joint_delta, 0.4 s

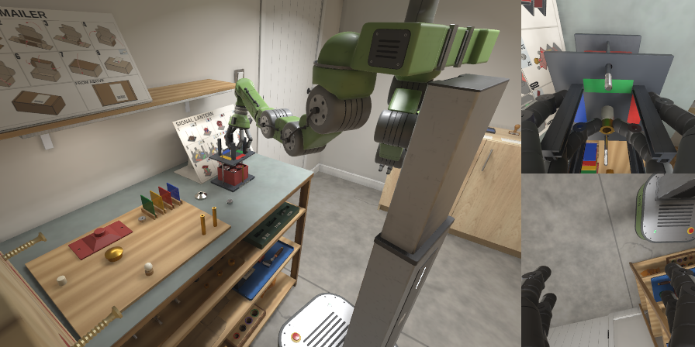R joints 73 -57 90 79 122 145 -41, 164 -464 89, 0 0 -100, 0 100 0, 126, tips 18 -74 147, 18 74 147, -18 74 147, -18 -74 147. L joints -16 46 29 32 100 154 140, 635 100 163, -8 26 -96, -97 -26 1, 83, tips 18 49 146, 18 -50 146, -18 -14 146, -18 12 146. Torso joints 751. Base. Camera -272 745 635, 66 -58 -48, -65 -76 3

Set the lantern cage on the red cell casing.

R501499500500500500499500i500500500 L499503406563560430566485t500471496i499540493m500532482r499471484 B500500500
